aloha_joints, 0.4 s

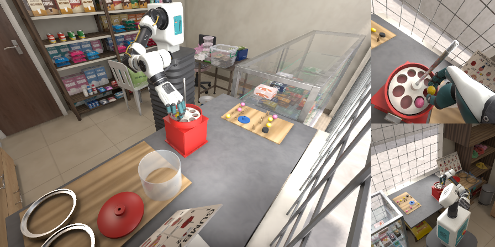R joints 25 57 77 56 -70 4, 496 -600 190, 2 9 -100, 97 -24 0, 20, tips 14 29 125, 24 63 126, 6 64 126, -10 40 64, -22 39 58. Torso joints 432. Base. Camera 863 -1052 584, -46 64 -61, 82 57 -3
[0.433, 1.001, 1.348, 0.975, -1.221, 0.074, 0.21, 0.014, 0.029, 0.125, 0.024, 0.063, 0.126, 0.006, 0.064, 0.126, -0.010, 0.040, 0.064, -0.022, 0.039, 0.058, 0.432, 0.000, 0.000, 0.000]

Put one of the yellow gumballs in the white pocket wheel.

[0.418, 0.990, 1.339, 0.970, -1.198, 0.066, 0.26, 0.014, 0.025, 0.125, 0.024, 0.066, 0.126, 0.006, 0.068, 0.126, -0.010, 0.040, 0.064, -0.021, 0.039, 0.058, 0.432, 0.000, 0.000, -0.001]
